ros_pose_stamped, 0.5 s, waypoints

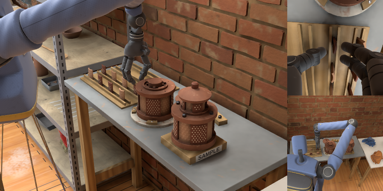R 599 19 100, -6 -2 -100, -92 -39 7, 29, tips 0 -30 177, 15 22 178, -15 22 178. Base. Camera 331 -1576 826, 16 88 -45, 98 -20 -3
pose: {position: {x: 0.5986, y: 0.0195, z: 0.1001}, orientation: {x: 0.833, y: -0.552, z: -0.020, w: 0.026}}
gripper: {position: 0.0294}
thumb: {thumb_x: 0.0000, thumb_y: -0.0303, thumb_z: 0.1768}
index: {index_x: 0.0152, index_y: 0.0215, index_z: 0.1784}
middle: {middle_x: -0.0152, middle_y: 0.0216, middle_z: 0.1784}
base: {forward: 0.0000, left: 0.0000, turn_left: 0.000}

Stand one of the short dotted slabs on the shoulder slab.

pose: {position: {x: 0.5985, y: 0.0192, z: 0.0871}, orientation: {x: 0.834, y: -0.550, z: -0.022, w: 0.026}}
gripper: {position: 0.0135}
thumb: {thumb_x: 0.0000, thumb_y: -0.0185, thumb_z: 0.1743}
index: {index_x: 0.0152, index_y: 0.0149, index_z: 0.1763}
middle: {middle_x: -0.0152, middle_y: 0.0146, middle_z: 0.1764}
base: {forward: -0.0001, left: 0.0004, turn_left: 0.000}
